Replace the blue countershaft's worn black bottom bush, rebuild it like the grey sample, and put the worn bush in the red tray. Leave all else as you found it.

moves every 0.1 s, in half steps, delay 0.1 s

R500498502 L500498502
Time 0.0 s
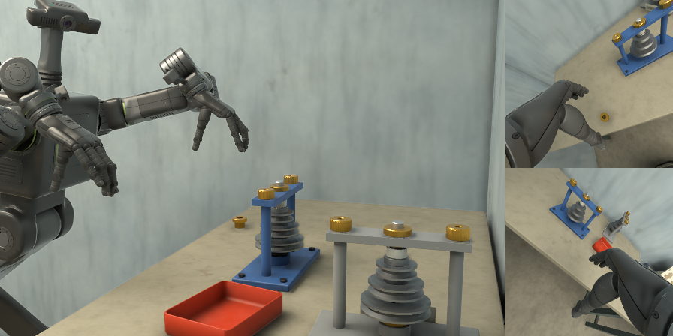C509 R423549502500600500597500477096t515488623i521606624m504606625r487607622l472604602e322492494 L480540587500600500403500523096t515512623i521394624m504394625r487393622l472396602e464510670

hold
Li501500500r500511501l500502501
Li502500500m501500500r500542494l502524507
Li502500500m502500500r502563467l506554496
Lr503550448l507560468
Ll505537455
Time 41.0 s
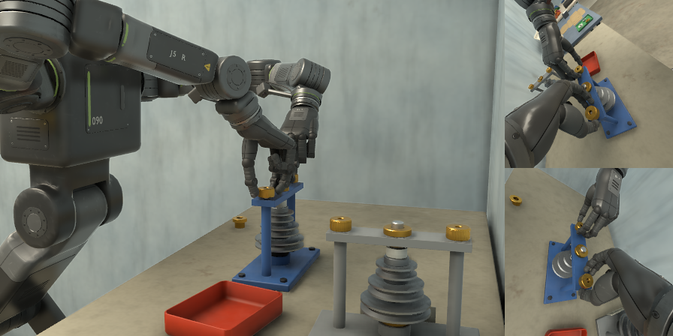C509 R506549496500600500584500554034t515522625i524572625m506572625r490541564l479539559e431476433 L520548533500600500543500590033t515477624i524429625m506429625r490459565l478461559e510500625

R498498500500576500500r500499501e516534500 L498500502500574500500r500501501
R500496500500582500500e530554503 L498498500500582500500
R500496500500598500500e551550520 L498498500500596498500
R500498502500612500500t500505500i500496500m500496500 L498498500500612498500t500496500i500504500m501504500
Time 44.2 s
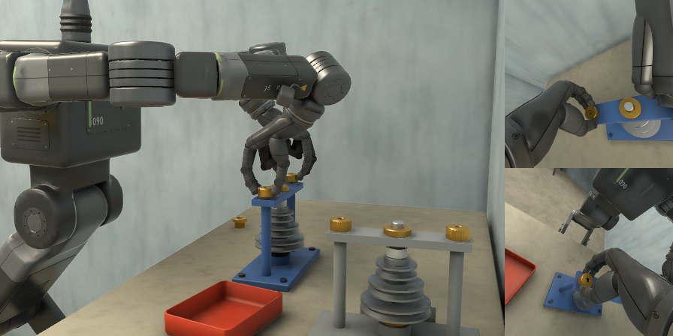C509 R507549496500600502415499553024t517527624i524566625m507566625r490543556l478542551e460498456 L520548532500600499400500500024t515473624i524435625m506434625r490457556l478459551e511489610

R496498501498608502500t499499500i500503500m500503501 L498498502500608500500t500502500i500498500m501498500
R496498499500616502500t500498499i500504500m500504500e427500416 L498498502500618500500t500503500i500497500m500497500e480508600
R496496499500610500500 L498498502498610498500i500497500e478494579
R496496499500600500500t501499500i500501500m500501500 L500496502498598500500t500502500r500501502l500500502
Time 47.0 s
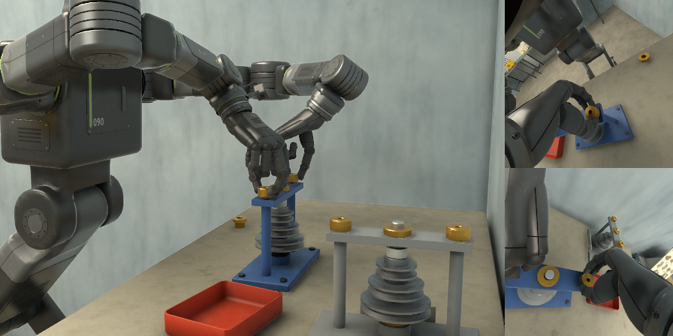C509 R507549496499600501576501435021t516530624i523566625m506566625r491540562l479539556e449482445 L521548533499600500599501484021t516472624i524436624m505435624r490460560l479460555e511501593

R498498500500398498500t500517495i499492498m500492497l500500498e428510437 L496496499500396498500t500484496i499505499m501505499r500499498l500499498e503502595
R498498500500386498500t499516495i499493498r500501497l500500498 L496498499498384500500t501488497i499503499m501504499r500499498l500499498
R498498502500388498500t499513497i499495499m500494499r500501497l500501498e436494457 L498498500498388500500t501492498i499501499m500502499l500499498e493496605
R498498502502402500500t499512497e454470477 L498498502498404502500t501494499i500499500m500501500r499499499l500499499
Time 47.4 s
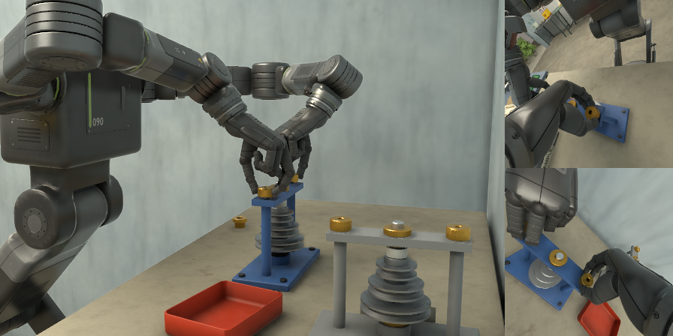C509 R506549496499600500600501501022t516529624i524566625m506566625r490541558l479540553e434484432 L520548533501600500584499554023t515473625i524436625m507435625r491460557l479459552e512501615

R498498500502418500500t500515496i499494499m500493498r500501498l500501499e473468492 L498498502498418502500r499498500
R500498500502426498500t500514496l500501499 L498498500498426502500t502491498i500502500m500503499l500500501
R500498500500428498500t500512497i499495499m501494498r500501499 L498498500500428500500t503489497i499504499m500505498
R500498502500428498500t500511497m501495498r499502499 L498498500500428500500t503491498i499503500m500504499r500499499l500500499e484460544
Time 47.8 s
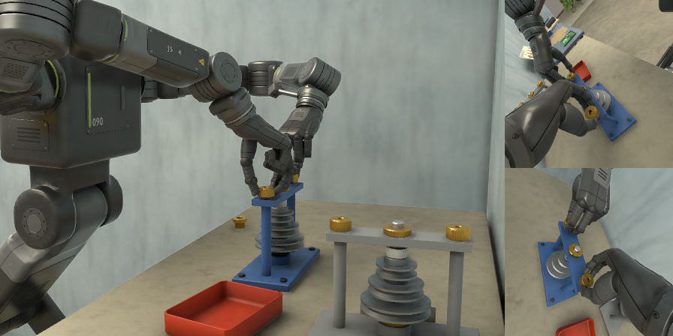C509 R506548496499600500587501550023t515528624i524566625m505566625r490542556l478541551e431480431 L520548533500600499547500588024t514473625i524435625m506434625r490458557l478459552e509499625

R500498502500426500500t500509498i500497499m501496499 L498498500500428500500t503490498
R498498502502426500500t499509498i500498499m500497499 L498498502500428500500t503487497i499504499m499505499
R498498502502426500500t499508498 L498498502500426500500t503489498i500503499m499504499
R497498503500424500500t499509498 L498498502500424500500t503491498m500503499
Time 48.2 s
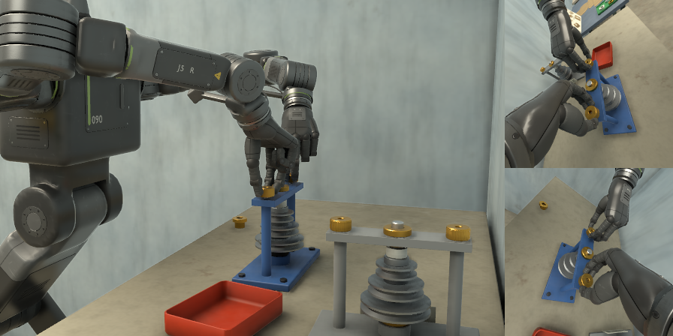C509 R507548496499600500553500585024t516527624i524566625m506566625r490543556l478541551e433488431 L520548533500600500500500600023t515473624i523435625m506434625r490457556l478459551e507491632

R497498503500420500500t499511497i499496499m500496498e529524519 L496498501500422502500t503493498i500503499m500502499e501492496
R497498503500414500500t499514496i499494499m500495498 L498498502500416500500t503494498i499502499
R499498504500410500500t499516495i499493498m500494497 L498498500500412500500t503495499r500500501l501500501
R497498503498398500500t500519494i499492498m500492497 L498496500500400500500t503492498i499504499m500505498l501500502
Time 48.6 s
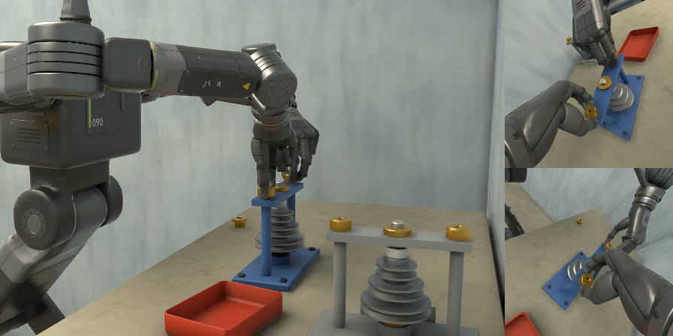C509 R507548496500600501503499600023t516528624i524566625m506566625r490543556l478541551e442495435 L520548533500600500449500586023t515472624i524434625m506433625r490457556l478459551e506488632

R497498503500388500500t499519494e578508581 L498498500500388500500t503485496i499508498m500508497r500501502e524510419
R497498505498382502500 L498498500502380500500t504476492i499512497m500512495r500500501
R497498505498386502500t499515496i499493498m500494498 L498498502502386500500t503481494i499509497m500509496r500500499l500500499
R495498505498424502500t500506499i499497499m500498499 L498496502502424498500t501493498i499503499m500503499r500500499l500500499
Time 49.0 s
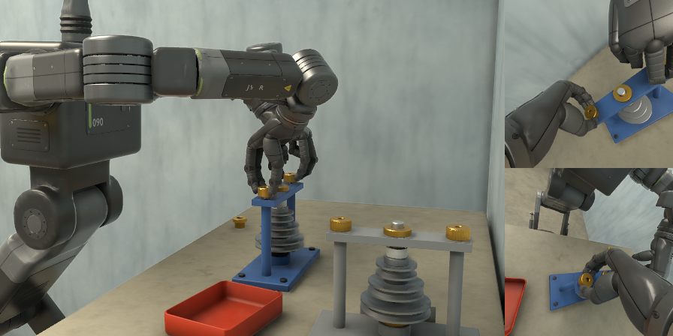C509 R507548496500600501436500577022t516528624i524566625m506566625r490543556l478541551e456497449 L520548532499600499405500531022t516471624i524435625m506434625r490458558l479459553e510488619

R495496503500476502500t500499500i500501500m500501500e514496521 L498496502502476498500t500501500i499499500m500499500
R495498503498538502500t499499500m500502500 L500496502502540500500t500502500i500498500m500498500e496492538
R495498503498586502500t499499500i500502500m500502500 L498498502500588500500t500502500i500497500m500498500l500500501
R496498501498612500500t499499500i500502500m500503500 L497496503500612500500t500502500i500497500m500497500
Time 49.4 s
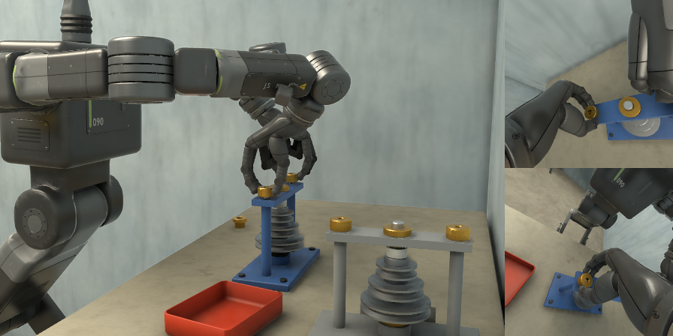C509 R507548496500600501421499561026t516526624i524567625m506567625r490543556l478541551e459497454 L520548532500600499400500510026t516473624i523433625m506433625r490458557l478459552e511488612

R496498499500618500500t500499499i500503500e427500416 L497500503500616498500t499502500e481506594
R496498499500606500500t501499499m500502500 L500498502500606498500t500502500r500500501
R496498499502596500500e435482442 L500498502500596500500t499502500m500499500r500500502l500500502e481498547
R496498499500586500500 L500496500500588500500i500499500
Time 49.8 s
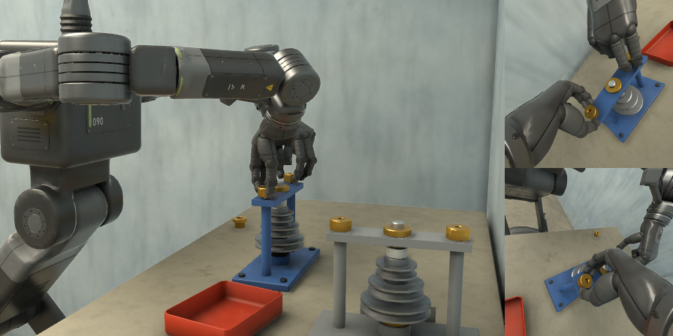C509 R507548496500600500484500599031t515524624i524570625m506570625r490543556l478541551e446496439 L520548533500600500434500575031t516476624i523430625m506430625r490458558l478459553e507489630

R498496500500582500500r500500501 L502496500498582500500r500503504l501502503
R498498502500582500500t499500500i500501500r500498504l500500502e456452476 L502496500498582500500r500502504l501501503
R498498502500580500500t499499500m500501500r500499503l500499503 L500498500498580500500i500499500r500502504l500500503e508550492
R498496502500578500500r500498506l501498506 L498498500498578500500r500500502l500500502
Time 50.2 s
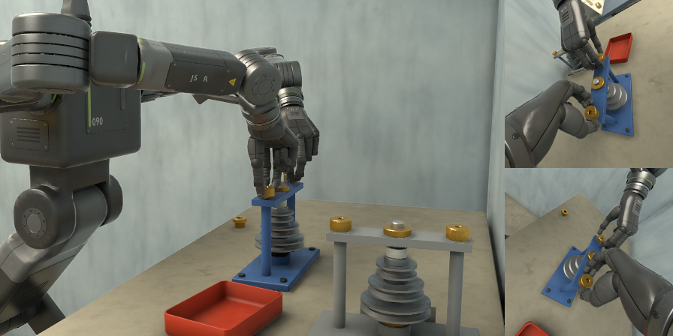C509 R507548496499600500541501591032t516523624i524570625m506570625r490543557l478541551e435490432 L520548533500600500486500599033t516477624i523430625m506429625r490460562l478460556e506491633

R498498502500574500500t500499501r500500504 L498500502500574500500m500499500r500500502l500500502
R498496502500570500500r500500504l500500503 L498498502500572500500r500500502
R498498502500570500500r500500502l500500502e501464513 L498498502500572500500
R498498502500572500500r500500502e507502504 L498498502500574500500l501501501
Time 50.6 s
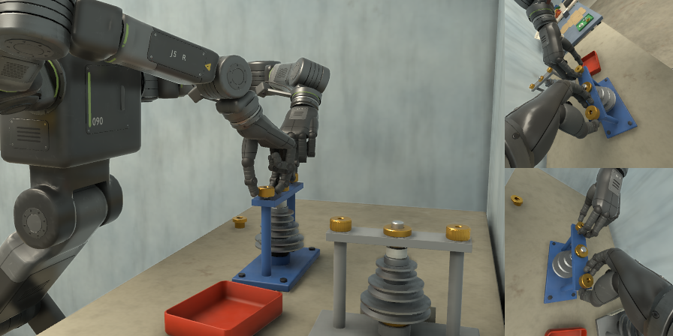C509 R506548496499600500580501560034t515522624i524571625m506571625r490542563l478540557e431478432 L520548533500600500537500593033t515477624i523429625m506429625r490460565l478460559e509500628

R500498502500576500500e518536500 L498498500500576500500r500499501
R500498500500582498500r500499501l501500501e530550505 L498498500500580498500
R500498500500598498500r500499501e549548519 L498500500500596498500
R500496500500614500500t500505500i499497501m500497501r500499501 L498498500500612498500t500497500i500502500m500503500
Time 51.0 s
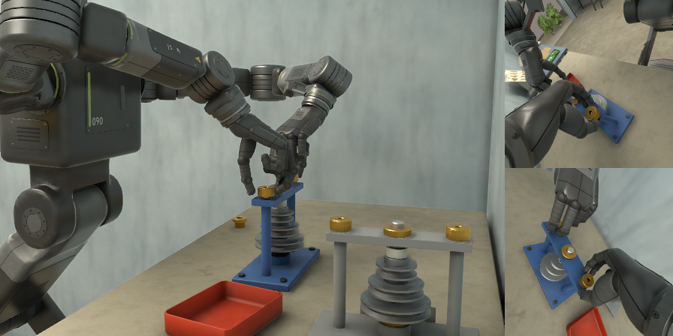C509 R506549496499600500600501504034t515522625i524571625m506571625r490541565l479539559e436484434 L520548533500600500583500556034t515477624i523429625m506428625r490460566l479461560e512503611

R500496502498622500500t500506500i499496501m500496501e585498570 L498498500500620500500t500496500i500503500m500504500e497490385
R500496502498606500500i500495500m500495500 L498498502500606500500i500503500m500504500e493476404
R497498503498560500500t500508498i500495498m500496498 L498496502500560498500t499501500i500503500m500504500
R498498502500504500500t502517495i499492497m500493497r500500497l500500498 L498496502500504498500t499499500i500499500m501500500e499484494
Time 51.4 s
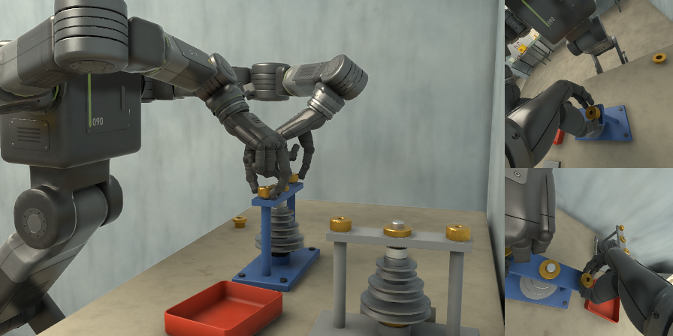C509 R507548496500600501576500436026t515526625i524567626m506567626r490540566l479539559e450484445 L520548532499600499599501485028t516475624i523432625m506432625r490460566l479461560e511500593

R498498502500444502500t503520494i499491498m499491497 L498498502500442498500t500485496i500505499m500505498r500500498l500500499e506494544
R498496500500402500500r500500497l501500497 L500498502500402498500t503468488i499513496m500512494r500500497l500500497
R498496500500384500500i499491498r500500497 L499498504500382500500t506455477i498521492m499520490r500500497
R498498502500382498500t500518494l501501498 L497496503500380502500r500500497l501500497
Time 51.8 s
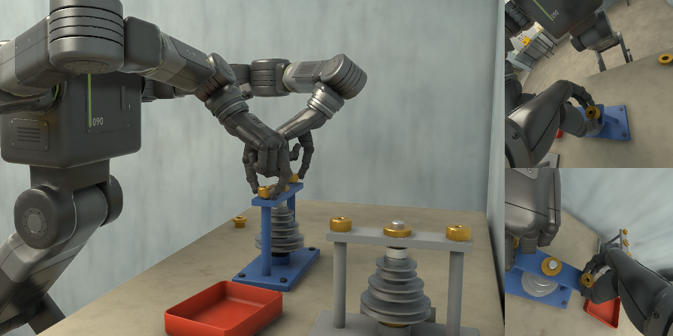C509 R507548496499600500593501462022t516529624i524566625m505566625r490540563l479539557e443485439 L521548532501600500599499516022t514472624i524435624m506435624r490460565l479461558e512499601

R498498502500398498500t499517495i498492498m501494498r500500497l500500498 L495496503500396502500t507458479i497519493m499520491r500500497
R498498502502410498500t499516496i498493498l500500498e463488482 L496496501498410502500t508461481i496517494m499518492r500500497l501499498e486490583
R498498502502418500500t499514496i499494498m501495498r500501497l500500498 L496496501498418500500t508468487i497513496m498515495r500500497l500500498
R500496502500420500500t499512497i499495499m500496499l500501498 L496496501500418500500t509475491i497509497m498511496l500500498
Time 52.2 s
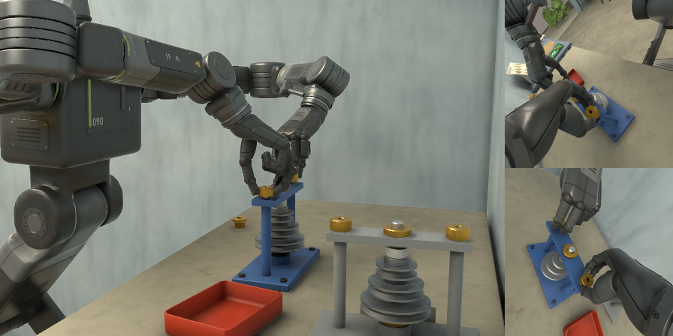C509 R506548496499600500594501533022t516529624i523566625m506566625r490540560l479540554e431487430 L521548533500600500563500577020t511471623i525436624m508435624r490460561l479461555e511500621

R500498502500420498500t499509498i500496499m500497499r500501498l500501498e507548495 L496498499500420500500t507483495i498506499m499507498r500499497l500500498e483456549
R500498502502422498500t499508498i500497499r500501498e509540498 L496498499500422500500t506489498i499503500m500504499l500499498e482426533
R498498502502424498500t499507498i500498499m500498499l500501499e525556508 L496498501500424500500t504492499i500502500m500502500e483412521
R497498503500426500500t499506498m500499499r500501500 L496498501498426500500t503493498r499499498l500499499
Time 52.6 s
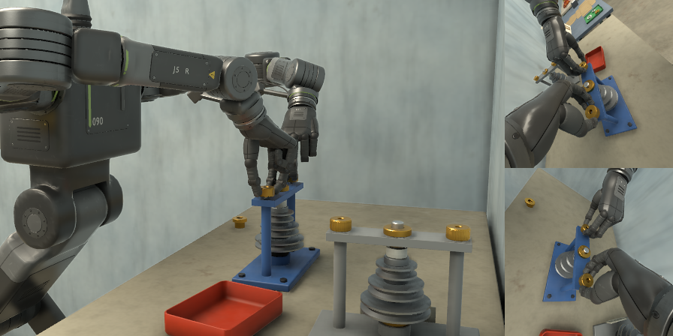C509 R507548496500600500559500581023t516528625i524566625m506566625r490542557l478541552e433494430 L521548533500600500507500600023t515472624i523434625m506435624r491459558l479460552e506486631

R498498502500426500500t499508498l500500501 L496500501498428500500t502495499i500501500m500501500r499499499l500499499
R499496504500426500500t500512497i499496499m500497499 L496500501500428500500i499502499m500502499l500499500e494464490
R499498504500426500500t500519494i499493498m500493497 L496500501500426500500t502490498i499504499m500504499
R497498503500424500500t501525491i498489497m500490496l501500500e554508543 L496500501500426500500t503484496i499507498m500507498
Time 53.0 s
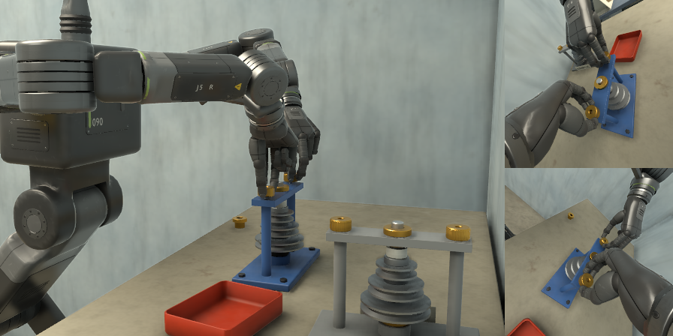C509 R507548496500600501519500598023t516527624i524566625m506566625r490542557l478541552e439500433 L521548533500600500465500594024t515473624i524433625m506434625r490458556l478459551e505479631

R497498503498418500500m500491497r499501499l501501499 L496498499498420500500t503480494i499509498m500509497r500499500
R497498503498406500500 L496498499498406500500t503481494i499509497
R497498505498392500500t500522492e574500580 L496498499500392500500t503482495i499509498r500499499l500500499e513484413
R497498505500384500500t500521493i499491497m500492497l500500499 L498498500500384500500t503483495
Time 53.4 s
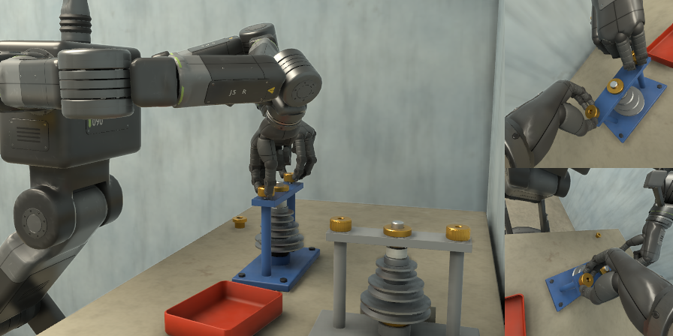C509 R507548496500600501456500590021t516529624i523565625m506565624r490543556l478542551e453501446 L520548533499600500415500553022t515471624i524434625m506435625r490457557l478458552e507476620

R497496505498386502500t499518495i499492498m500494498e562484588 L498498500500388498500t503484495i499508498m500508497
R497496505498414502500t498516495i499494498m500495498e544472567 L498498500500414498500t503486496i499506498m500506498
R497494503498442502500t498514496i499495499m500496499e525468544 L498496500500442498500t502488497i499505499m500505499
R495492503498458500500t498513497i499496499e518472531 L498494502500460500500t502489498m500504499
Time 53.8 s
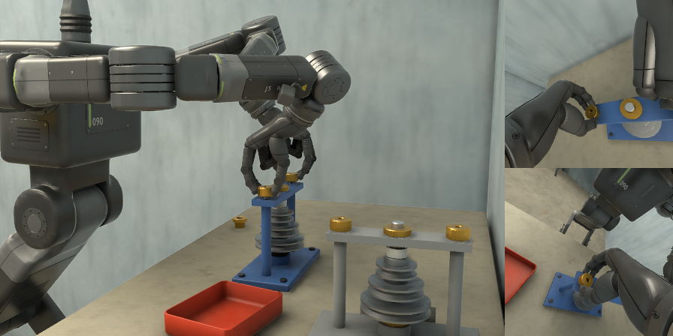C509 R507548496500600501412499548022t516528624i524565625m506565624r489543556l478542551e461499457 L520548533500600499400500494022t515472624i524435625m506436625r490457556l478459551e508474606

R495490503498468500500t499514497i499495499e511474523 L498492500500470500500t501490498i499505499
R495490503498478502500t499513497e510478521 L498490502500480500500t501492498i499504499m500504498
R495490503498488502500t499512497i499496499m500496499e509482516 L498490502500488498500t500494498i499503499m500503499
R495492503498494500500t499510497m501497499e503490507 L498492502t500495499i499502499m501502499r500500501l501500501
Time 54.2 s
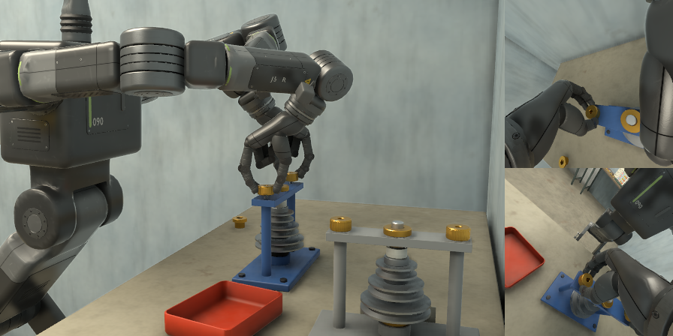C509 R507547496500600501404499526023t515528624i524565625m506566625r489543556l478542551e463493461 L520547533500600500404499471023t515472625i524434625m506435625r490457556l478459551e508474600

Rt498508498i499497499m501498499 L498496500500498500500r500501502l501501502
Rt498506498i499498499l500500501 Lt500490498i499505499m500504499
Rr500500501 Lt501485496i499507498m500506497
Rt499509498m500497499l501499501 L498496502r500499499l500499499
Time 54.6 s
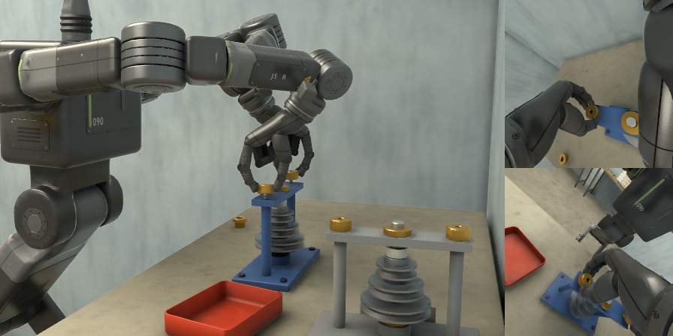C509 R507547496500600501403500524024t515528624i524566625m507567625r489543556l478542551e463492462 L520546532500600500405500469023t515473624i523434625m506435625r490458558l479459552e508474599

R498484502t500514496i499495499m499495498 L498486502t501487497m500506498
R496470501t501521493i499492498m499491496 L497474503r500499498
R484468498498506502500t502521493i499491498m499490496r500500499 L501470513500506500500t501486496
R470476489498516502500i499490498l500501499 L507476524500516500500t501487497
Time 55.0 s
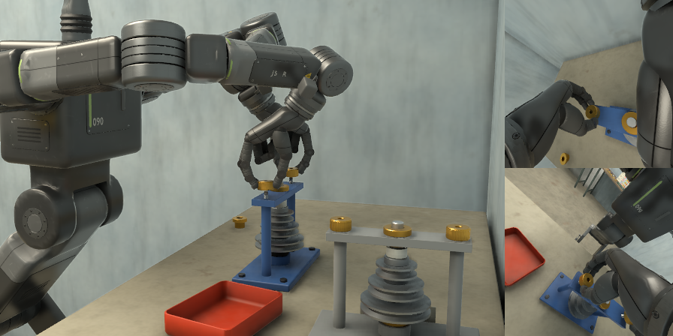C509 R507544496500600501403500524022t514529624i524566625m506567625r490543557l478541552e463490461 L520544533500600500405500469023t515472624i523434625m506435625r490457556l478458551e507472601

R453486481498526500500m500489496 L514486538500526500500t501489497i500506499
R440492474500534500500t502519494m500490496 L518494549500534500500t501490497i500505499m500505498e494496583
R432496473500540500500t502517495i498491497e440492421 L518498555500540500500t500491498m500504499
R430496472500542500500t501515496i498493498m500493498 L518496555500540500500t500492498i499504499
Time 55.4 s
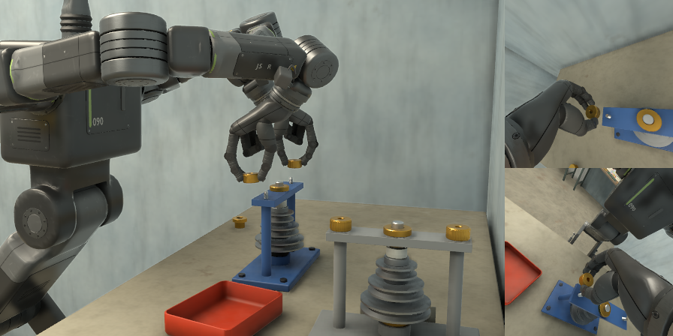C509 R497542492500600500409500542022t514529624i524566626m506567625r490543556l478542551e453489447 L524542541500600500401499488023t515472624i524434625m506435625r490457556l478458551e506471616

R430496474500540500500t501513497i499494498m500494498 L518498555500540498500
R430498474500540502500t501512497 L516500555500540498500
R436502475502540502500t501511497i499495499 L516510549498540500500t501493498
R442508477502540500500t501510497 L514522540498540500500
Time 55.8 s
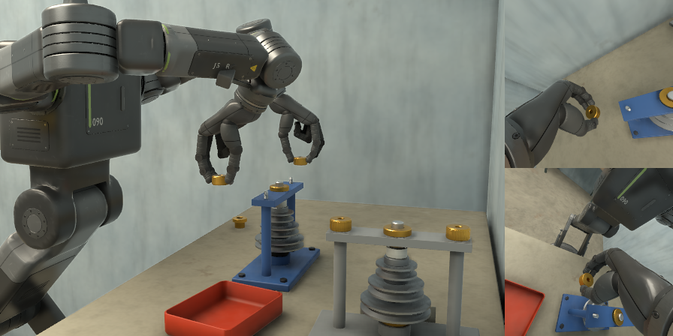C509 R485542488500600500422500563022t514529624i524566625m506567625r490543556l478542551e442489436 L527542550500600500401500513023t515472624i524434625m506435625r490457556l478458551e503474631

R455522482500540500500e430508456 L508540526500540500500r500500501
R466536486500542502500m500495498e442510467 L503554515500540500500t500490498i499505499m500505498
R481552492500540502500t501511497m500494498e456518476 L501564506500540500500t501486496i499507498m500506497e495530523
R493562496500540500500t501513497i499494498m500493498e464528480 L501572504500540500500t501485496m500507497r500500499
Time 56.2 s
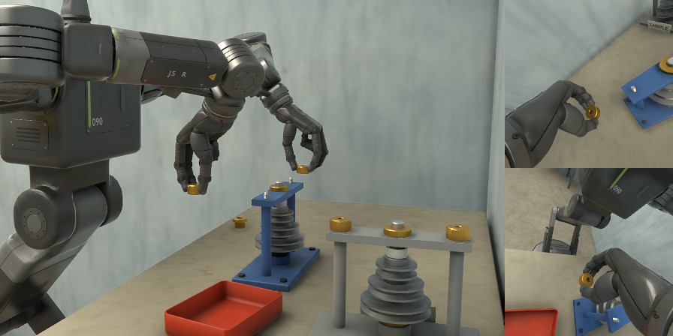C509 R476546484500600500443500582023t515529624i523566626m506567625r490543556l478542551e428491427 L529549556500600499408500539023t515473624i524434625m506435625r490457557l478458551e500481643

R498564502500540500500t501514496i499493498e472526486 L500572502500540498500t501486496
R498568502500542500500e471530485 L498574502500540500500
R498566502500540498500t501513496e472526488 L498572500498540500500
R496566501500540498500t501512497e475526490 L498572502498538500500
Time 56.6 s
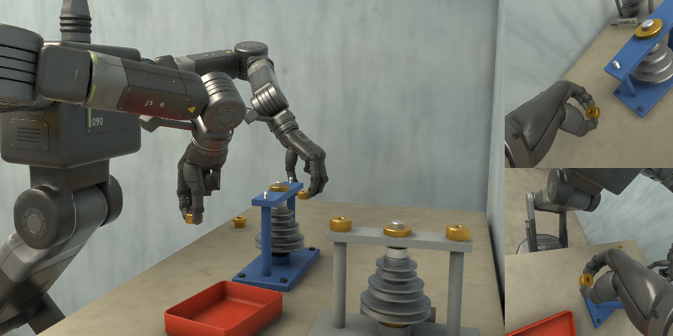C509 R475559484499600500469500595022t515529624i523566625m506567625r490543556l478542551e422496424 L529564556500600500423500563022t515472624i524434625m507435625r490457556l478458551e500488646

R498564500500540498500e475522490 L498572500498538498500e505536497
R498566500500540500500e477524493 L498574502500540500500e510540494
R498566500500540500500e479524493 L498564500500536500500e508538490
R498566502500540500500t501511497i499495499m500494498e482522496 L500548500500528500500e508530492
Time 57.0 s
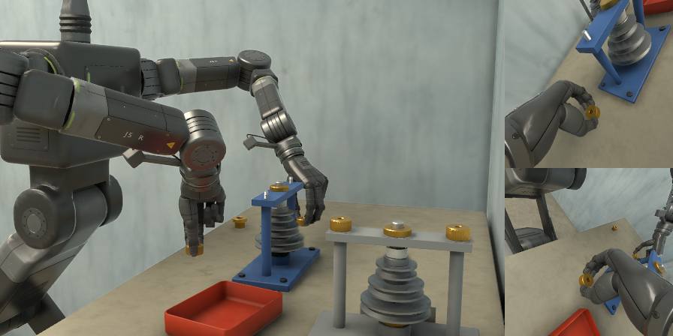C509 R475575484499600500500500600022t515529624i523566625m506566625r490543556l478542551e416502422 L529581556500600500446500584022t515472624i524434625m507435625r490457556l478458551e502496644

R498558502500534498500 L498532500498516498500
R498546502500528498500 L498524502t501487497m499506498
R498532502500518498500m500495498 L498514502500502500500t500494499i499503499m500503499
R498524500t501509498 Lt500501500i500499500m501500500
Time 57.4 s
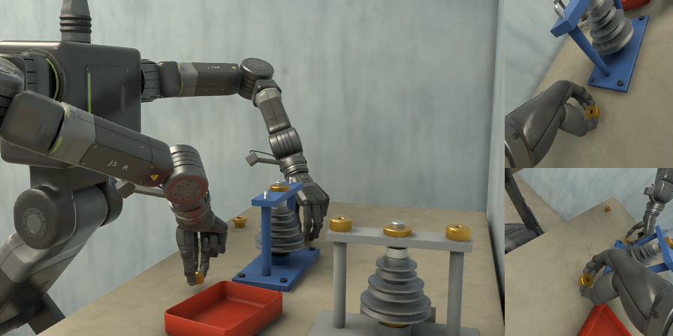C509 R475585484499600501520500598023t515529624i523566626m506566625r490543556l478542551e414505421 L529588556500600499454501589022t515472624i524434625m506435625r490457556l478458551e502500644

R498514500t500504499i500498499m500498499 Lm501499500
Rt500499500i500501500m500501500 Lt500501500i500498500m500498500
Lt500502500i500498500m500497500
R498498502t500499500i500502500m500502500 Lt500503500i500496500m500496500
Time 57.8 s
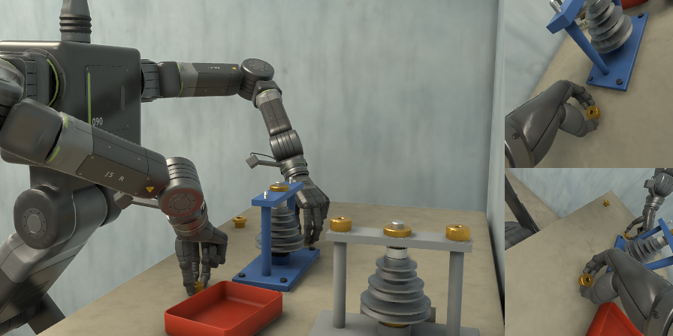C509 R475589484500600501524499597025t515527624i523567626m506567625r490543556l478542551e414507422 L529589556500600500455500589027t515474624i524432625m507433625r490457556l478458551e503500643

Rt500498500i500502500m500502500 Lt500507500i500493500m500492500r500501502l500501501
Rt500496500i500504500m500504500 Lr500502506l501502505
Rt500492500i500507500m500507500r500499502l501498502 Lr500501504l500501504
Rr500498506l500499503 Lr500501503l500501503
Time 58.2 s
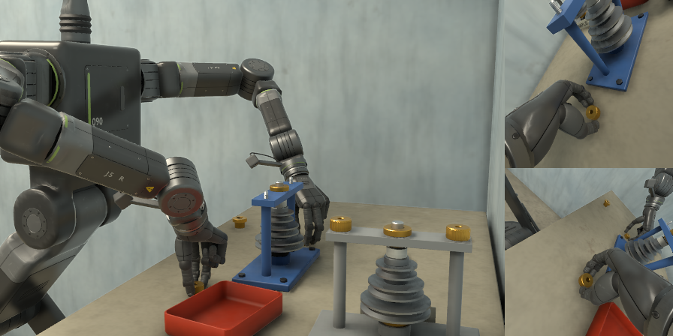C509 R475589484500600501524499597032t515524624i523571626m506571625r490543556l478542551e414507422 L529589556500600500455500589040t515481624i524425625m507426625r490459560l478460554e503500643

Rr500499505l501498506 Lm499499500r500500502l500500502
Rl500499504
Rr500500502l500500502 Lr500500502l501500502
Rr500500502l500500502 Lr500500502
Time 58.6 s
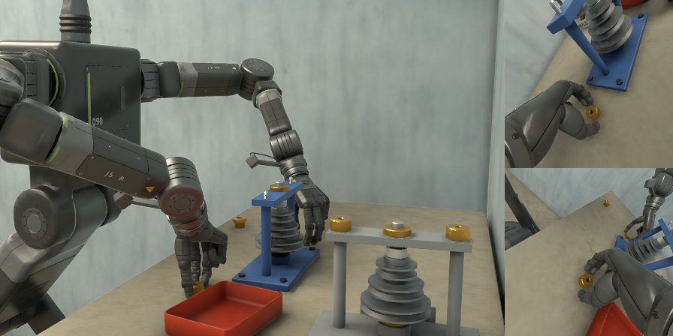C509 R475589484500600501524499597042t515519624i523575626m506576625r490541562l478540556e414507422 L529589556500600500455500589042t515482624i524425625m506424625r490459562l478460557e502500643

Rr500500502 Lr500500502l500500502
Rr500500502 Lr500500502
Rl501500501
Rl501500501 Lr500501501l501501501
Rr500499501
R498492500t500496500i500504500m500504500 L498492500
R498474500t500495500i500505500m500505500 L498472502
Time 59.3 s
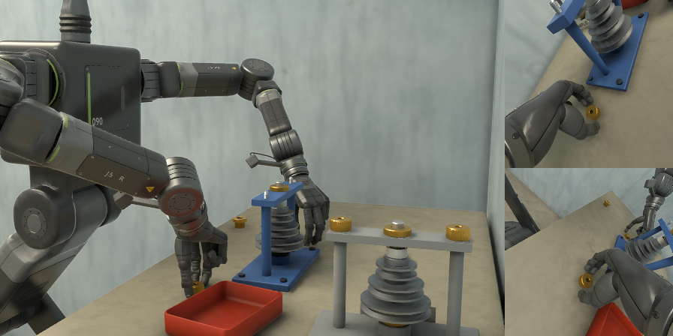C509 R475589484500600501524499597044t515518624i523576626m506577625r490540566l479539559e414507421 L529588556500600500455500589042t515482624i524425625m506424625r490460566l479461560e503500643

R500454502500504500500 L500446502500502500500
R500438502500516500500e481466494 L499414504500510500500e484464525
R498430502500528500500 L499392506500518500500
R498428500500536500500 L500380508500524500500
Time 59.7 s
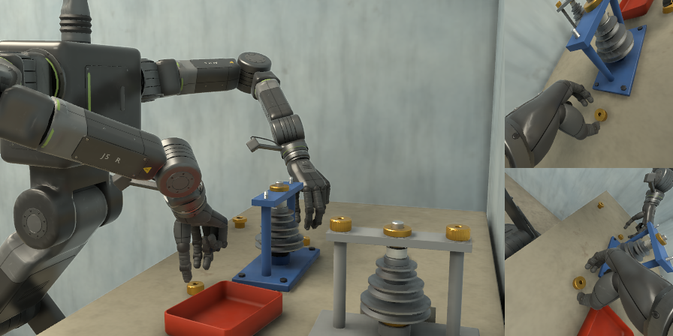C509 R475580484500600501530499595052t515514624i523580626m506580625r490540566l479539559e412503421 L530576557500600500458500591042t515482624i524425625m506424625r490460566l479461560e501495646

R498428502500538500500 L501378506500528500500
R500430500500540502500 L501380506500528500500
R500432500500540502500 L501390506500526500500
R500434500500540500500e470468497 L501410506500522500500e490480508
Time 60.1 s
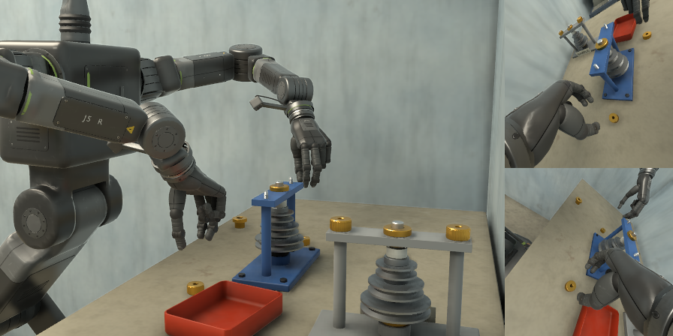C509 R475564483500600500557500582052t515514624i523580626m506581625r490540566l479539559e403495419 L530550558501600500477500597042t515482624i524425625m506424625r490460566l479461560e496487652

R498432502500540500500 L501436504500516500500e496484501
R498432502500540500500 L499468504e498492500
R500432502500540500500 Le500498498
R503436505500540500500
